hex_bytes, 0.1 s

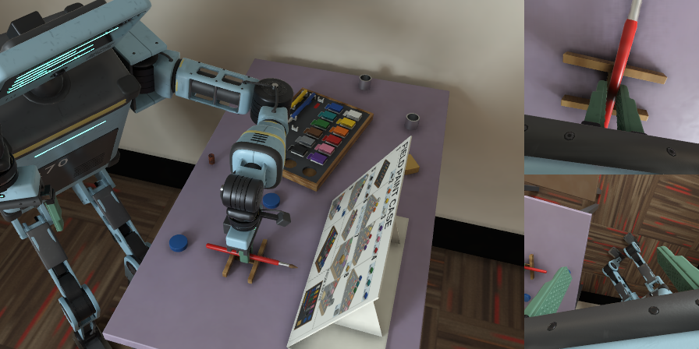R -415 735 596, 0 100 0, -98 0 -19, 110. L -45 1036 761, 1 100 1, -30 1 -95, 14. Base. Camera 1060, -1 71 70, 100 1 0

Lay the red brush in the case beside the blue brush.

800800800800800800000800800800800800800FF3800800800
